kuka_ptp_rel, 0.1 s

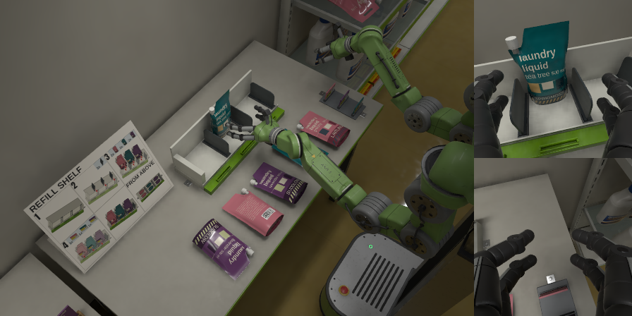R joints 15 -7 64 64 27 -92 117, 659 -355 998, 68 -19 -71, -26 -97 0, 46, tips 19 -30 147, 18 31 147, -18 31 147, -18 -30 147. L joints -10 -13 59 56 5 -35 96, 724 88 967, 94 -13 -32, -18 -97 -13, 122, tips 18 69 147, 18 -69 147, -18 -69 147, -18 69 146. Torso joints 690. Base. Camera 147 899 2195, 34 -45 -83, -80 -60 0

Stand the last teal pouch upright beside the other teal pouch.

R: PTP_REL {A1 0.00, A2 0.06, A3 -0.04, A4 -0.05, A5 -0.01, A6 0.03, A7 -0.01}
R: GRIP(46.1)
L: PTP_REL {A1 1.11, A2 -0.70, A3 0.31, A4 0.96, A5 7.45, A6 -3.14, A7 -10.80}
L: GRIP(123.4)
